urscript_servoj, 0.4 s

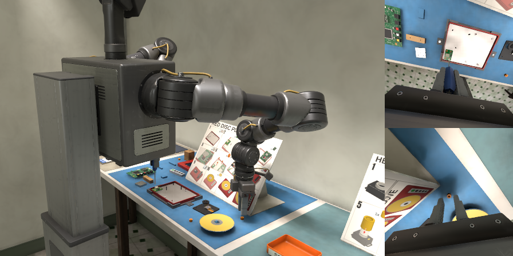R joints 83 31 -118 117 -64 -18 28, 401 -221 39, 0 0 -100, -57 -82 0, 24. L joints 107 5 -135 144 -49 -21 29, 299 157 133, 0 1 -100, -8 -100 -1, 19. Torso joints 797. Base. Camera -483 -906 622, 66 71 -25, 73 -68 1
servoj([1.4539, 0.5402, -2.0538, 2.0396, -1.1159, -0.3228, 0.4846]) # right
rq_move(200) # right
servoj([1.8624, 0.0890, -2.3487, 2.5075, -0.8537, -0.3645, 0.5069]) # left
rq_move(211) # left
set_torso([0.797])
set_base([0.000, 0.000, 0.0000])

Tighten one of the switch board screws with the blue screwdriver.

servoj([1.4518, 0.5489, -2.0554, 2.0422, -1.1101, -0.3291, 0.4723]) # right
servoj([1.8188, 0.0812, -2.3605, 2.4865, -0.8598, -0.3989, 0.4992]) # left
rq_move(255) # left
set_torso([0.796])
